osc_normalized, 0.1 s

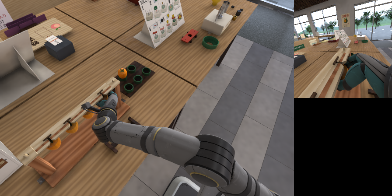R 690 -27 160, 79 -7 -61, -7 -100 3, 40, tips 12 10 104, 18 64 106, 4 62 105. Base. Camera 329 212 757, 30 -49 -82, -80 -60 6

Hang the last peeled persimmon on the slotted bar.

[-0.005, -0.003, -0.009, 0.000, 0.000, 0.000, 0.37, 0.000, 0.000, 0.000, 0.000, 0.000, 0.000, 0.000, 0.000, 0.000, 0.000, 0.000, 0.000]
